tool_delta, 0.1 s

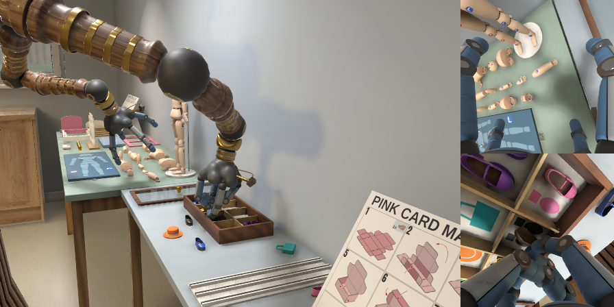R -56 459 1254, -22 97 -4, -96 -23 -16, 0, tips 0 35 114, 2 -2 172, 0 -8 140, -17 1 180. L -385 320 1734, 38 78 49, 70 10 -70, 195, tips 0 110 179, 110 0 179, 0 -110 179, -110 0 179. Base. Camera 500, 0 21 98, 100 0 0

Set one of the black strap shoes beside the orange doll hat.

R500502487t500499506i490501493m500492488r518499490 L500500500500500500500 B500500500
